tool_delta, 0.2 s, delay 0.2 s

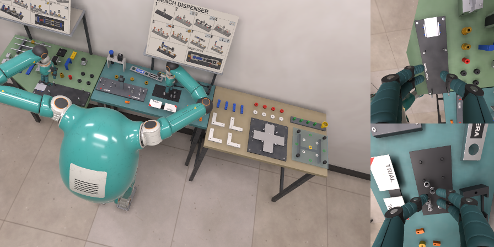R 110 1608 1116, 0 100 0, 29 1 96, 16, tips 0 -17 145, 12 15 146, -12 16 147. L -561 1514 1058, 0 100 0, 39 -1 92, 30, tips 0 24 146, 12 -23 146, -12 -23 146. Base. Camera 2462, 12 87 48, 99 -13 0

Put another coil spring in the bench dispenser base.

R502498516499501501499t500500500i500500500m500500499 L500500500500500500499t500500500i500500500m500500500 B500500500
